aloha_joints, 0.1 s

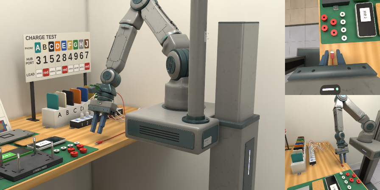R joints 28 49 39 136 -14 4 -80, 383 142 60, -4 46 -89, 100 7 -1, 25. Torso joints 588. Base. Camera -658 1197 503, 59 -78 -20, -79 -61 0
[0.491, 0.853, 0.676, 2.378, -0.238, 0.078, -1.397, 0.23, 0.588, 0.000, 0.000, 0.000]

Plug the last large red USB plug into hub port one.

[0.485, 0.880, 0.662, 2.387, -0.250, 0.041, -1.404, 0.23, 0.588, 0.000, 0.000, 0.000]
